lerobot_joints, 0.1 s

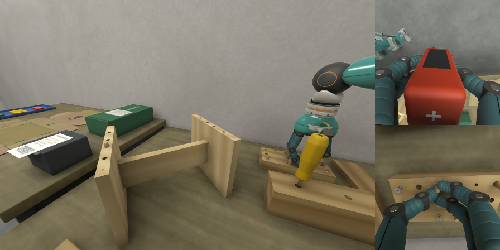R joints 67 59 -64 73 82 -79 -39, 536 -348 816, -1 -1 -100, 41 91 -1, 0, tips 0 -8 144, 12 8 147, -12 2 144. L joints 100 142 -74 119 -65 106 59, 167 527 1134, -2 1 -100, 54 84 -1, 35, tips 0 25 144, 12 -27 146, -12 -27 146. Torso joints 477. Base. Head 0 22. Camera 201 0 1068, 93 0 -38, 0 -100 0
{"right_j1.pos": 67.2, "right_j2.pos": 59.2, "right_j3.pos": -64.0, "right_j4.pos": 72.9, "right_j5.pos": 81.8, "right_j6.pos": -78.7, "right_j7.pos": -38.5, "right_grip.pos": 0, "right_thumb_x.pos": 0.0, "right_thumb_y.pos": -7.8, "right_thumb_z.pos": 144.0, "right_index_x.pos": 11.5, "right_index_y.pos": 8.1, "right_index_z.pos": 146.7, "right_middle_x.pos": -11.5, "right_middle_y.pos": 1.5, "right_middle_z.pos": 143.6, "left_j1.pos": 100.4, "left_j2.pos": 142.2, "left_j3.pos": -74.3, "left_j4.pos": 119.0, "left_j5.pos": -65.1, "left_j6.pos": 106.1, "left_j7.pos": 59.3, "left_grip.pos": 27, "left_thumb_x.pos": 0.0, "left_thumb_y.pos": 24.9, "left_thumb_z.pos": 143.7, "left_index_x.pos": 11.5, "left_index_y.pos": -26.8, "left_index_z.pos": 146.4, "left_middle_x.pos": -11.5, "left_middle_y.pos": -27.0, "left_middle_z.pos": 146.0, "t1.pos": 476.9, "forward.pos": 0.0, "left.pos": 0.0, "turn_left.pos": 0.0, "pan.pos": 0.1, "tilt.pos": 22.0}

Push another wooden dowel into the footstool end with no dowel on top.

{"right_j1.pos": 67.7, "right_j2.pos": 59.9, "right_j3.pos": -63.6, "right_j4.pos": 73.9, "right_j5.pos": 82.0, "right_j6.pos": -79.6, "right_j7.pos": -38.1, "right_grip.pos": 0, "right_thumb_x.pos": 0.0, "right_thumb_y.pos": 1.8, "right_thumb_z.pos": 139.3, "right_index_x.pos": 11.5, "right_index_y.pos": -3.2, "right_index_z.pos": 141.7, "right_middle_x.pos": -11.5, "right_middle_y.pos": -0.8, "right_middle_z.pos": 142.5, "left_j1.pos": 100.4, "left_j2.pos": 142.2, "left_j3.pos": -74.2, "left_j4.pos": 119.0, "left_j5.pos": -65.0, "left_j6.pos": 106.3, "left_j7.pos": 59.3, "left_grip.pos": 16, "left_thumb_x.pos": 0.0, "left_thumb_y.pos": -19.1, "left_thumb_z.pos": 116.7, "left_index_x.pos": 11.5, "left_index_y.pos": 11.2, "left_index_z.pos": 130.0, "left_middle_x.pos": -11.5, "left_middle_y.pos": 13.6, "left_middle_z.pos": 126.0, "t1.pos": 476.9, "forward.pos": 0.1, "left.pos": 0.0, "turn_left.pos": 0.0, "pan.pos": 0.1, "tilt.pos": 22.0}
